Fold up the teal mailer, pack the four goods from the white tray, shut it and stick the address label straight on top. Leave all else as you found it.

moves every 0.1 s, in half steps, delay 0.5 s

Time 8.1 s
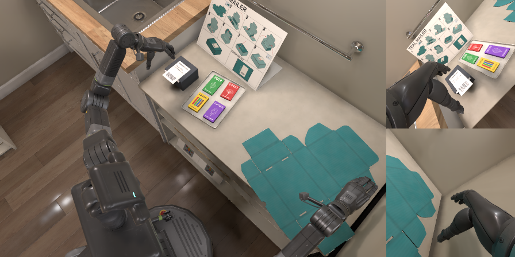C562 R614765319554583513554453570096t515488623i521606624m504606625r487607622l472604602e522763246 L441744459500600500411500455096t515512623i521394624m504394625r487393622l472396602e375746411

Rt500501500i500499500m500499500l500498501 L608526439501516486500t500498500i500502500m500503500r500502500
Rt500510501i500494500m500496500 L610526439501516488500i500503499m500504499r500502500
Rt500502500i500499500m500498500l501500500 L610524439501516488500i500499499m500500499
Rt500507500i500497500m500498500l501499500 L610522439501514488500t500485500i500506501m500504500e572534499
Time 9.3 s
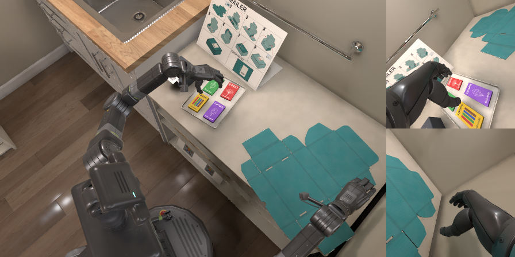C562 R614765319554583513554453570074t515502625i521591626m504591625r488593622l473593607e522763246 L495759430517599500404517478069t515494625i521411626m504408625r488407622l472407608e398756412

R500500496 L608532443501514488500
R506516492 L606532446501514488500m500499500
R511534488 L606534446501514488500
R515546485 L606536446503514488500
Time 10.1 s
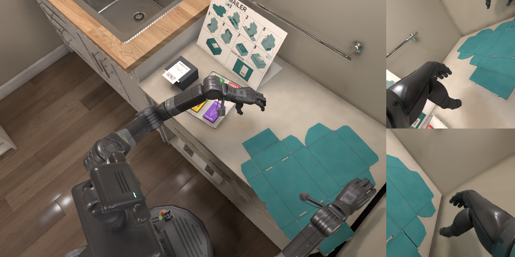C562 R615766318554583513554453570075t515502625i521592626m504591625r488593622l473593607e522764245 L537770408530595497405530498074t515498624i521408625m504409625r488407622l472407608e430765401

R515546485m500501500 L598538452503512488500
R510540490 L565536467502508492500
R502534494 L527532487
R496530500 L502532500
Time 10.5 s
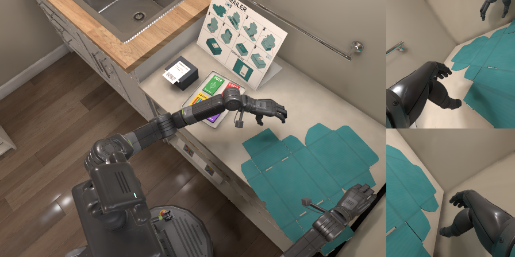C562 R618775316554583514554453570075t515502625i521592626m504591625r488593622l473593607e521765244 L558777397537593495408538507075t515498624i521408625m504408625r488407622l472407608e444766392

R496526502 L494530504
R498518500 L494520502
R498514498
L500512500
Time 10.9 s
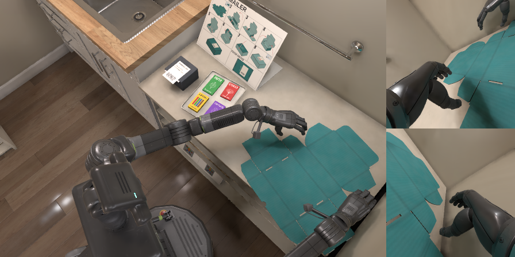C562 R622785313554583514554453570075t515502625i521592626m504592625r488593622l473593607e520766244 L576785388543590493411543516075t515498624i521408625m504408625r488407622l472407608e459761382

Rt502497500 Lt500504500
Rt503496499 Lt499504500
R498510500 L498510498
R492508502 L494508492t499504500
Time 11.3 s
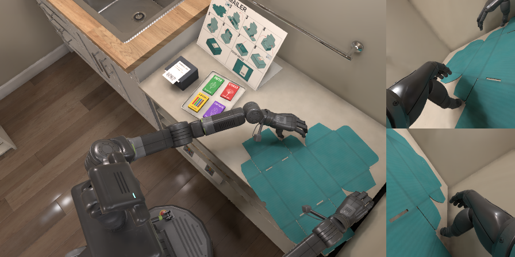C562 R621788313555583514554453569074t514503625i521592626m504592625r488593622l473593607e520766244 L577789388543590493412544516073t515496624i521408625m504408625r488407622l472407608e460761380

R486504503t504495500 L492506488
R482502503 L489504486
R474500507502498500500t506494500 L478502491500498498500t503505500
R467500513502494500500t507494500 L458502498498494498500t504506500
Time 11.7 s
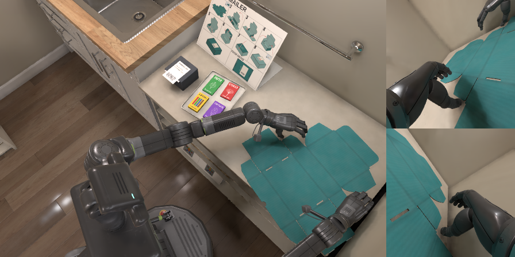C562 R621789313554583513555453570073t513504624i521592626m504592625r488593622l473593607e520766245 L577789388543590493411543516073t516497624i521408625m504408625r488407622l472407608e460761380

R459502522502492502500t507494500 L440502505498492498500
R455502524500490502500 L432502509498490500500t503506499
R455504526500490502500t506495500 L432504511500490500500
R455504526500492500500 L432504511500490500500
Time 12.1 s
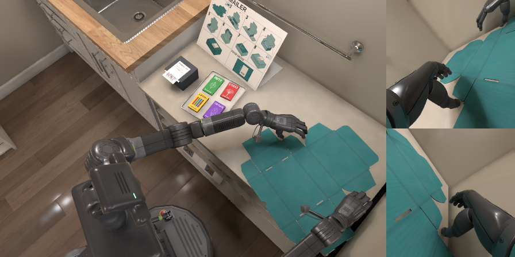C562 R620789314554583513554453570073t512504624i521592626m504592625r488593622l473593607e519768244 L576789386543590493411543516073t512496625i521408625m504408625r488407622l472407608e459762381

R455506526502492500500t506496500 L432504509500492500500
R455506526502492500500 L434504509500492502500t500504499
R455506526500490502500t506497500 L434504509498492502500t499504499
R455506526500490502500t507497500 L434504509498490500500
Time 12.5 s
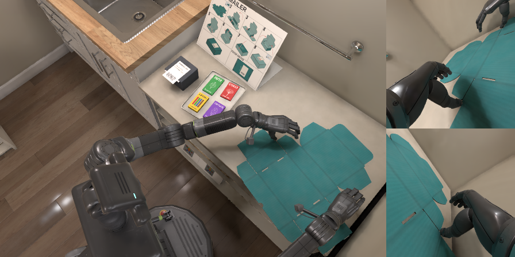C562 R613788317554583516551453572075t514501624i521592626m504592625r488593622l473593607e517770242 L568788387544590495411544512075t515498625i521408625m504408625r488407622l472407608e449770383

R453506526500490502500 L434502509500490500500t499504500
R453506524502492502500t507498500 L434502507500490502500t499504500
R453506526502490502500 L434502507500492502500
R453506526502490500500 L434504507500492500500
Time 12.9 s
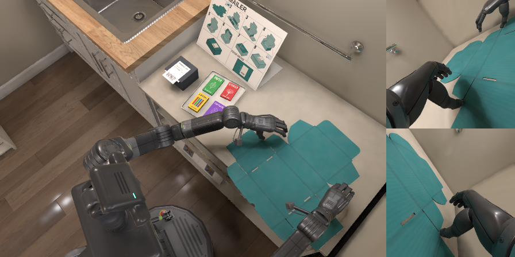C562 R606788322553583519547453575076t514501624i521592626m504592625r488593622l473593607e514773241 L555789389544590498411544507075t517498624i521408625m504408625r488407622l472407608e438776386

R453506526500490500500 L434504509500490500500
R453506526500492502500t507498500 L434504507500490502500
R465500521502494502500t507498499 L446498508500492502500t499504500
R485490513502496502500 L468488509
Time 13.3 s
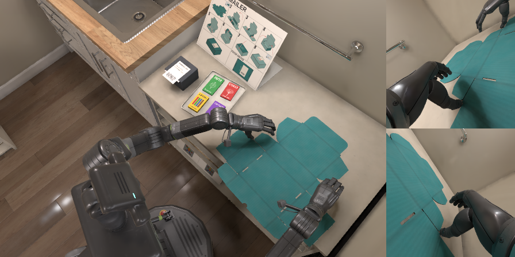C562 R598788326551583522542453578076t515501625i521592626m504592625r488593622l473593607e512775241 L544789390544590500410544501076t516499624i521408625m504408625r488407622l472407608e427780386

R500480504 L489476512
R510470500t502499500 L499470514t500499500
R508472498t496502501 L498474510t500497500
R504482498t494502501 L498482504t501497500
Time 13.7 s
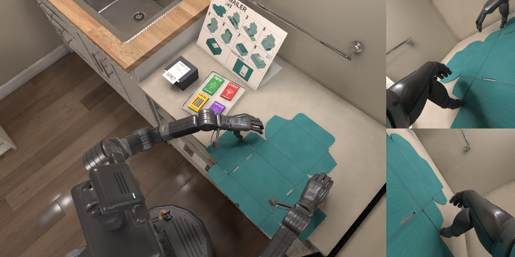C562 R590788331550583525537453580076t515501625i521592626m504592625r488593622l473593607e510777241 L532789392544590503411544495075t515498624i521408625m504408625r488407622l472407608e416783386

R500494498 Lt500498500
Lt500499500
hold
hold
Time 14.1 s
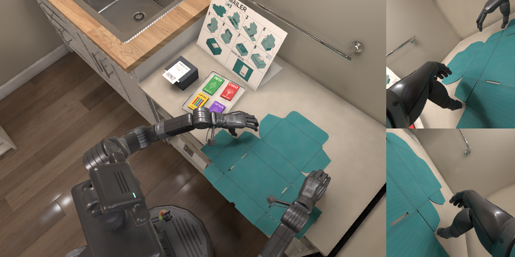C562 R589785333549583527536453581078t521499624i521592626m504592625r488593622l473593607e511776242 L528785394544590504410544494078t515501624i521408625m504408625r488407622l472407608e413782389

hold
L498498498
hold
hold
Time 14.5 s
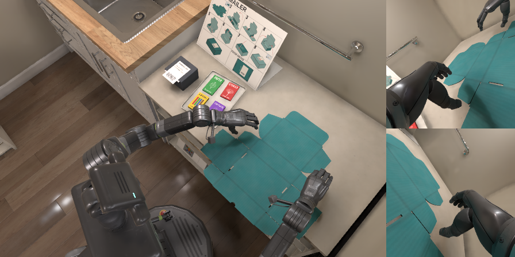C562 R589784333549583527536453581076t515501625i521592626m504592625r488593622l473593607e512775242 L528784394544590504410544494075t515499624i521408625m504408625r488407622l472407608e414781389

L498498498
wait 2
R462480494494516492500t500496500i500504500m500504500r500504500l499504499 Lt500503500i500497500m500497500r500497500l500497499
R425462487487534487500t500491500i500510500m500509500r500509500l499508497 Lt500508500i500491500m500492500r500492500l500493497
R395452480485548481500t500488498i500512499m500513500r500513500l500509495e429558535 Lt500513499i500488499m500487500r500487500l501492496
R389454473485552481500t500491498i500508498l500507496e447540522 Li500491499l500492496
R383466469487550481500e460526510 Li500495499m500494500
R380476463489544482500e468518503
R376490459499536482500 Lr500499500
R376502455507528482500
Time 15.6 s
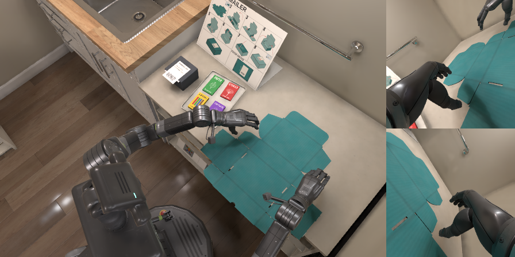C562 R584781332554582519541455579086t515496625i521597626m504597625r488597622l472598606e507780243 L528784394544590504410544494083t515502625i521404626m504404625r488403622l472404606e413782389

R378512453515518481500
R380520453517510483500
R382530451521500487500 L513488475502514508500
R386536449524492491500 L530478443505532520500
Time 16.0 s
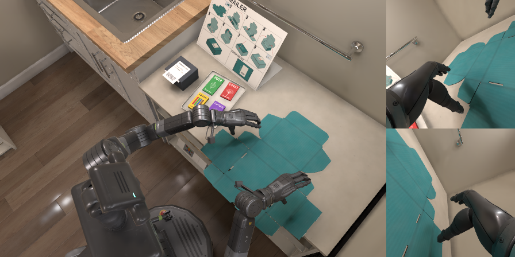C562 R563774326566575494558454567096t515487623i521601626m504606625r488607622l472602603e498786246 L528784395544590504410544494096t515512623i521394624m504394625r488394622l472396602e414782389

R390546447528482493500e428496369 L542476414507544528500
R394554448530474497500e446476354 L540488402507548530500
R400562450532466501500e465456345 L534502398507550530500
R404570454534460507500e484438353 L530512399507550528500
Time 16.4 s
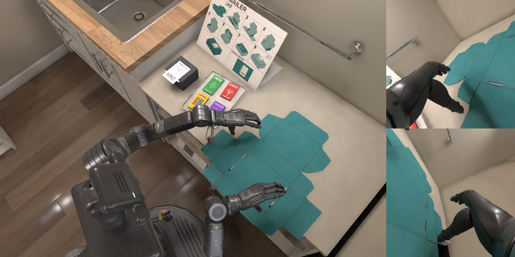C562 R540776318573567490561442555096t515487623i521601626m504606625r488607622l472603603e482794240 L528784395544590503410544494096t515512623i521394624m504394625r487393622l472396602e414782389

R414582462531456513500e507430370 L528520399507550526500
R427594471525452517500e526430399 L526524399507550526500
R460602494519448519500e551444438 L526528401507546522500
R501602516517446521500 L524530403507540518500
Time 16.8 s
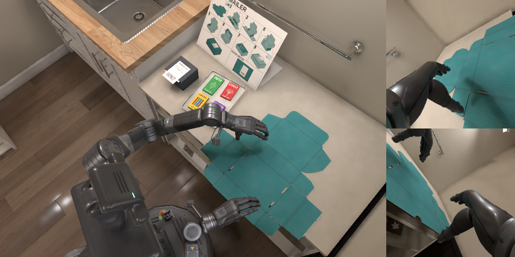C562 R519784309577563509552430549096t515487623i521601626m504606625r488607622l472603603e467794217 L534781381530595498406530518096t515512623i521394624m504394625r487393622l472396602e427775393

R527576529511460518500 L517530429505526512500
R531540529 L508528464
R525508527502494504500 L502526494
R521496525 L496524502
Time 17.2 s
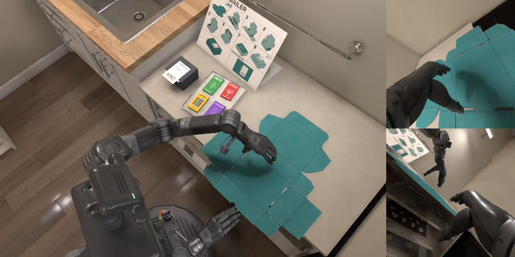C562 R502798304566562542543423547096t515487623i521601626m504606625r488607622l472603603e467782193 L538785361511599497414511550096t515512623i521394624m504394625r487393622l472396602e443769390

R515496517 L496516502
hold
hold
R502498502
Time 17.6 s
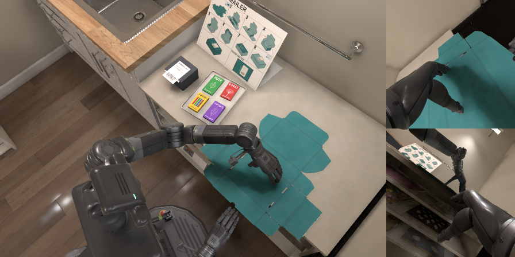C562 R503814308546564562538423552096t515487623i521601626m504606625r488607622l472603603e477778191 L541791347501600499425501566096t515512623i521394624m504394625r487393622l472396602e453767383

Rm499502499 Lt501500500
R502490502 L498506502
R502462502 L500508502m500500501
R506438506m500503500
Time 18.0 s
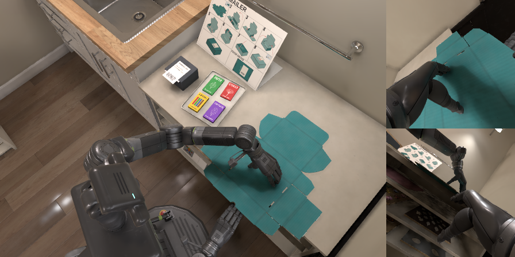C562 R506813311545564562538423552096t515487623i521601626m504605626r488607622l472603603e479779193 L541793347502600499425502566096t515512623i521394624m504393625r487393622l472396602e452768382

R508428510 L500510502
R515434513498500502500m500505499e526490503
R523438521492500504500e541492512
R529440527484500511500m499507498e561488525 Lt501497501
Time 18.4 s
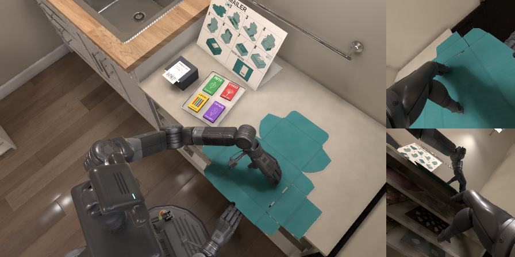C562 R506813311545564562538423551096t515487623i521601626m504605625r488607622l472603603e479779193 L541793347502600499425503566096t515513623i521394624m504393625r487393622l472396602e452768382

R531446529475500517500m499507498e586480538
R533452531467500523500m499508498e600472554 Lm500498500
R533458531459500530500m499508498e609468569 Lt501496501
R533462533453500534500r500503499e608464586
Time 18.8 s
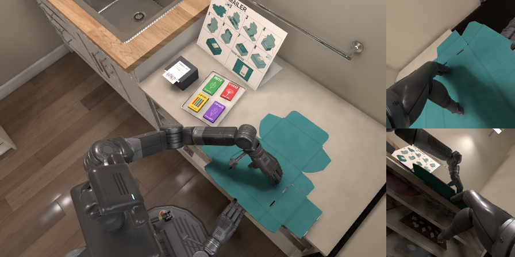C562 R508800313544565562539424552096t515487623i521601626m504603626r488607622l472603603e481778192 L542792347503600499425503566096t515514622i521394624m504395626r487393622l472396602e453768382

R529472533451498534500m500508498r500505499e598460594
R529478533453498532500r500505499e584458597 Lt502497501
R525488529459500528500r500504499e566464585 Lm502501501
R521494521469500521500r500503499 Lt503496501m502502501
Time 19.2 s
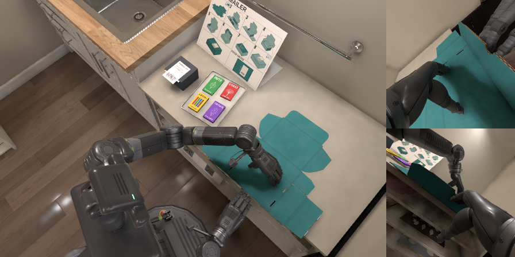C562 R514791318534582547549443565096t515487623i521601626m504605625r488603623l472603603e500773202 L542793347502600499424502565096t515513623i521394624m503393625r487393622l472396602e452768382

R504502504496500502500m501504500 Lt503497500
R485510483529500479500 Lm502503501
R469520465549502466500
R462524462553502464500m501502500r500498500 Lt502497501m501504501
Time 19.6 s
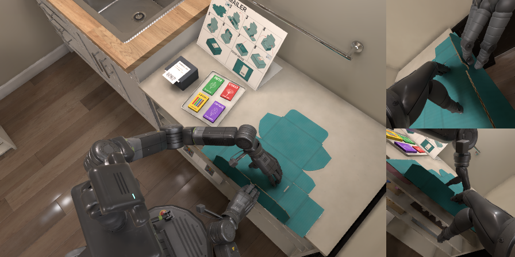C562 R518787322516596523557472577096t515487623i521601626m503608624r488607622l472603603e514767215 L542794348502600499424503565096t514511623i521394624m503392625r487393622l472396602e452768382

R462532464549500466500 Lt502496501m501505501
R463540466543500468500m500501500
R463544468537500472500m499500500 Lm501505501
R469536477523498483500m499499500 Lt502496501
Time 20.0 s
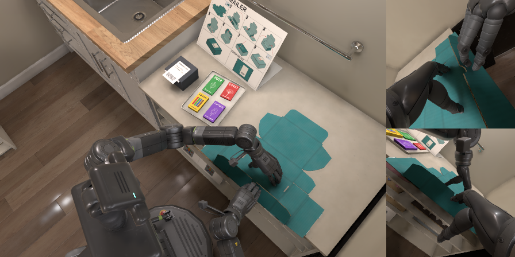C562 R518787322519595526556467576096t515487623i521601626m504609625r488609621l472603603e516766218 L542794348502600499424502565096t516511622i521394624m504391625r487393622l472396602e452768382

R482520489512498492500m500497500 Lm501506501
hold
hold
Lm501506501
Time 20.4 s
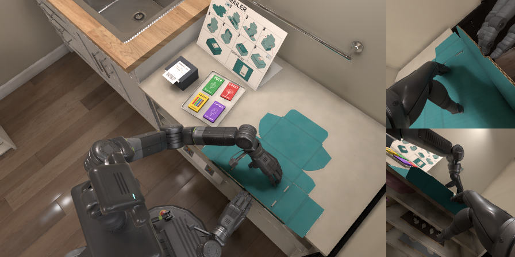C562 R512793316540574555544432559096t515487623i521601626m504610625r488607621l472603603e491775196 L542794348502600499424502565096t515511622i521394624m504392625r487393622l472396602e452768382

Lm501507502
hold
R498502502
R498502504
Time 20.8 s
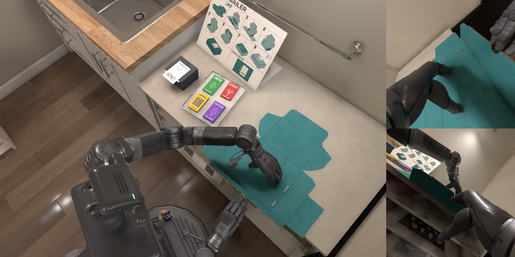C562 R510795314542569559541428556096t515487623i521601626m504607625r488607621l472603603e486776194 L542794348502600499424502565096t515511622i521394624m504392625r487393622l472396602e452768382

hold
Lm501507501
hold
hold
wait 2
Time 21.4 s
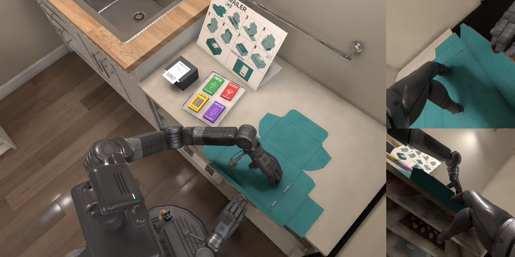C562 R509796315542569558541428556096t515487623i521601626m504607625r488607621l472603603e486777194 L542793347503600499424503565096t515511622i521394624m504393625r487393622l472396602e452768382

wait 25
R488476508517508485500e438534507 L498494502500498502500
R477456517533516473500e397556520 L502480504500494502500
R482458539539516466500 L495466528498496504500t501497501
R507476570535510471500 L483454563496500508500t499503500m500498500
R528500595521498483500 L472460595495506512500t498504500m499495499
R536518605502486500500 L472470607493508512500t498504499m499495499
R529518579492482506500 L477488611491508514500
R516510539 L479502611491506512500t500501500
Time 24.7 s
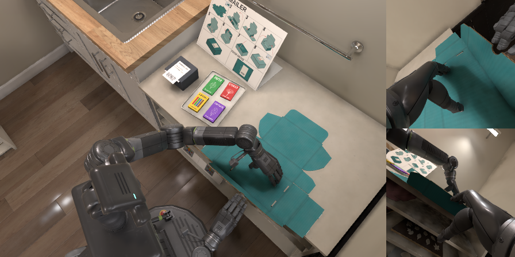C562 R508792316550560563537420547096t515487623i521601626m504607625r488607621l472604603e477782195 L542793348502600499424502565096t517508623i521394624m505398626r487393622l472396602e453768382

L477514609491506512500m500499500
L472522607493506512500
L477518583494504508500
L488510545
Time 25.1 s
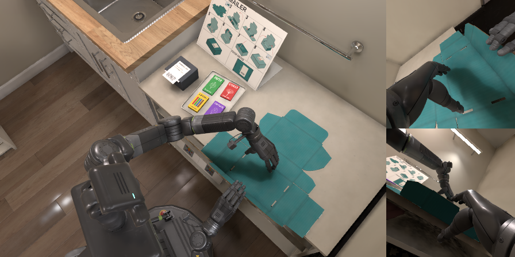C562 R512790332557544570527410534096t515487623i521601626m504607625r488607621l472604603e474791211 L538785362495600496425499566096t515512623i521394624m504395626r487393622l472396602e452762389

hold
hold
hold
hold
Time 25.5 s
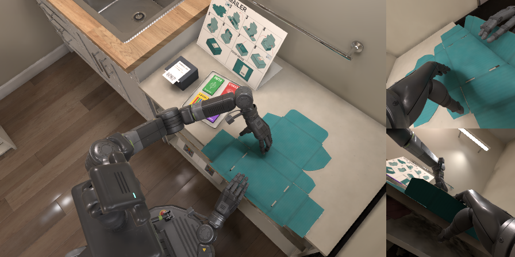C562 R514792337552547571527411538096t515487623i521601626m504607625r488607621l472604603e477791215 L534787383487599490428498570096t515513623i521394624m504394625r487393622l472396602e451756394

R500498502 L500500500
R509492518506500496500 L500508500
R519486535514500491500 L498516500
R528484547518500489500 L498524498
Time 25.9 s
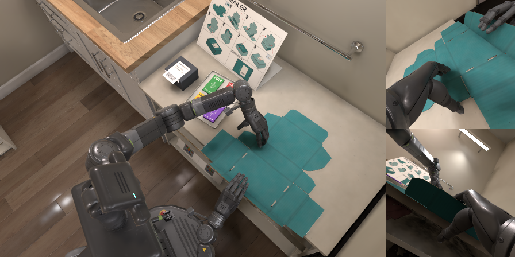C562 R514792337552547571527412538096t515487623i521601626m504607625r488607621l472604603e477791215 L532789389485598489429497570096t515513623i521394624m504394625r487393622l472396602e451754395

R528482545516500489500 L498524500
R519468529512500492500
R509452514508500494500 L496512498
R504440504506500496500
